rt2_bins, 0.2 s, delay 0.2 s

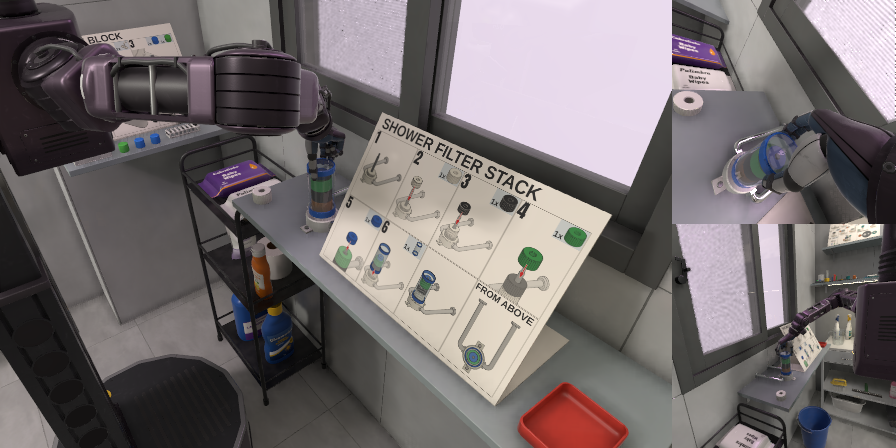R 455 -207 139, 0 0 -100, 85 52 0, 51, tips 12 8 105, 20 72 105, 5 72 105, -8 34 48, -18 34 43. Base. Camera -27 -880 587, 50 64 -58, 79 -61 -1

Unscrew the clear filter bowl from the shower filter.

0 128 127 128 129 128 182 139 128 128 128 128 128 128 128 128 128 127 129 127 128 129 127 128 128 128
